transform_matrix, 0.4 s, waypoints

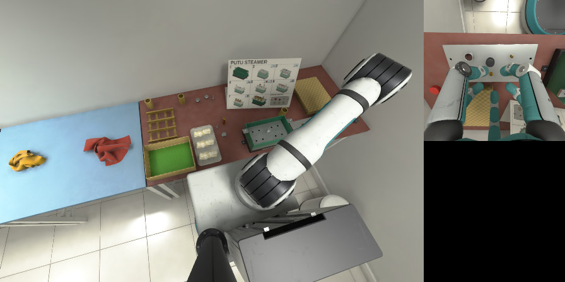R 332 -597 138, 0 0 -100, 81 59 0, 46, tips 0 -31 147, 29 -9 146, 18 25 146, -18 25 146, -30 -10 147. Base. Camera 0 166 937, 41 -11 -90, -27 -96 0
matrix: -0.589 0.808 -0.003 0.332 0.808 0.589 -0.002 -0.597 0.001 -0.003 -1.000 0.138; gripper: 0.046; thumb: 0.000 -0.031 0.147; index: 0.029 -0.009 0.146; middle: 0.018 0.025 0.146; ring: -0.018 0.025 0.146; little: -0.030 -0.010 0.147
base: 0.000 0.000 0.000

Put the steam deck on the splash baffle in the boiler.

matrix: -0.589 0.808 -0.003 0.330 0.808 0.589 -0.002 -0.600 0.000 -0.004 -1.000 0.079; thumb: 0.000 -0.031 0.146; index: 0.030 -0.009 0.146; little: -0.029 -0.009 0.147
